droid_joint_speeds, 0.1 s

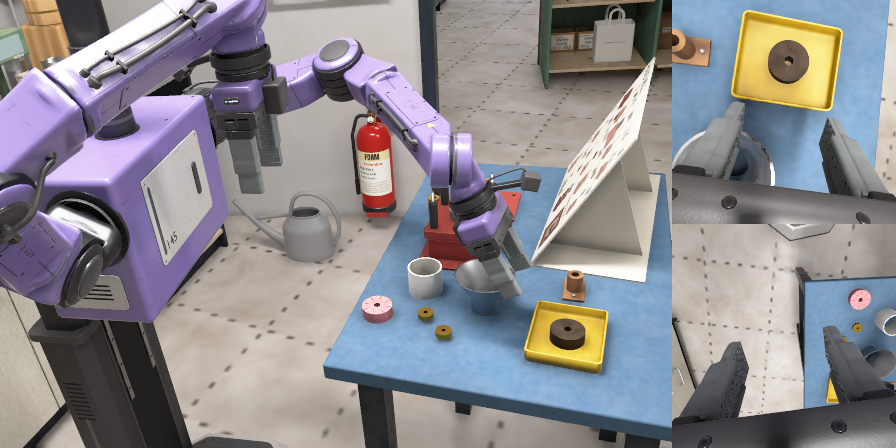R joints 154 45 71 110 95 128 -163, 340 -152 368, 0 0 -100, 0 100 0, 66. L joints 107 13 68 74 -71 -69 -109, 653 7 109, 45 -10 -89, -20 -98 1, 66. Torso joints 667. Base. Camera 634 -855 710, -24 83 -50, 97 22 -11

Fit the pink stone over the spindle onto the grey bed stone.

[0.00, 0.01, 0.00, 0.00, 0.00, 0.01, -0.01, 0.30, 0.50, 0.02, -0.21, 0.88, 0.11, -0.38, 1.58, 0.30, -0.001, 0.000, 0.000, 0.00]
